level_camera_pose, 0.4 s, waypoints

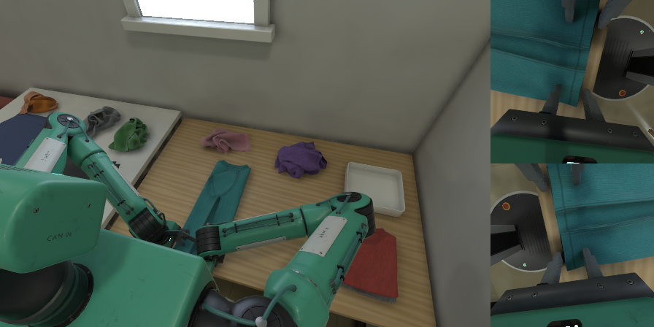R -159 856 298, -15 98 11, 28 -7 96, 38. L -275 855 332, 18 98 2, -28 7 -96, 39. Base. Camera 871, -4 77 64, 100 5 0
R460714324485598511528493596038 L431714333518598502472507404039 B500500500

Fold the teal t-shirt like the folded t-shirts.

R460715325485598511528494596033 L431715333518598502472507404034
